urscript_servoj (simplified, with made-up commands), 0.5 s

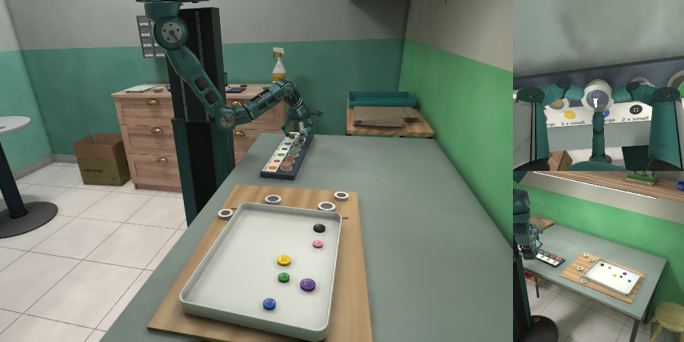R joints -122 22 95 10 -75 166, -194 402 49, -3 3 -100, 73 -68 -4, 42, tips 0 -32 138, 26 15 136, -24 14 136. Torso joints 749. Base. Camera 1164 508 509, -89 -20 -41, -20 98 -4
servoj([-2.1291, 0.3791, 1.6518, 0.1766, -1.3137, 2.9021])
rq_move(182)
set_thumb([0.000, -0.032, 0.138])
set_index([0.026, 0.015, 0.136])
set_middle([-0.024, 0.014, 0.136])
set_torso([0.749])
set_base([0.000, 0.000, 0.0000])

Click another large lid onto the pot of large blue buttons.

servoj([-2.1311, 0.3751, 1.6043, 0.1772, -1.2675, 2.8951])
rq_move(208)
set_thumb([0.000, -0.019, 0.132])
set_index([0.012, 0.003, 0.126])
set_middle([-0.009, 0.003, 0.126])
